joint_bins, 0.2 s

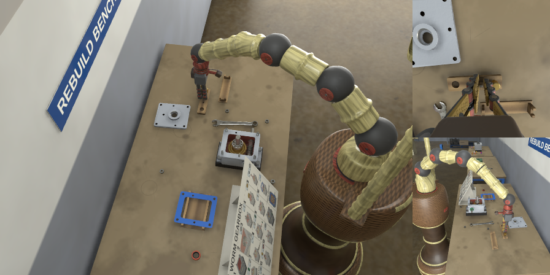R joints 7 55 22 52 0 50 -30, 792 -89 38, 0 0 -100, 39 -92 0, 11. Torso joints 328. Base. Camera 112 830 1465, 32 -43 -85, -84 -55 -4

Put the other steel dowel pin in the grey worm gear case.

128 128 128 128 128 128 128 0 128 128 128 128
